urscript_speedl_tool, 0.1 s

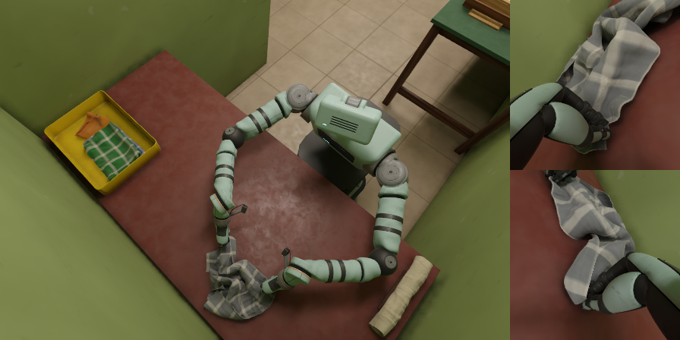R -100 1165 219, 0 100 0, -12 0 -99, 0, tips 11 34 105, 18 38 104, 4 37 104. L 63 1164 54, 0 100 0, 88 0 48, 0, tips 14 -32 105, 18 -43 106, 5 -42 106. Base. Camera 1178, 1 91 40, 100 -1 0

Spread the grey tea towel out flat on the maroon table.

speedl(in_tool([0.003, -0.004, -0.038, 0.00, 0.00, 0.00]), a=5) # right
rq_move(255) # right
set_thumb([-0.003, -0.020, 0.023]) # right
set_index([0.000, 0.017, 0.016]) # right
set_middle([0.000, 0.000, 0.000]) # right
speedl(in_tool([-0.001, 0.002, -0.037, 0.00, 0.00, 0.00]), a=5) # left
rq_move(255) # left
set_thumb([-0.004, 0.020, 0.015]) # left
set_index([0.000, -0.015, 0.010]) # left
set_middle([0.000, -0.010, 0.005]) # left
set_base([0.000, 0.000, 0.00])
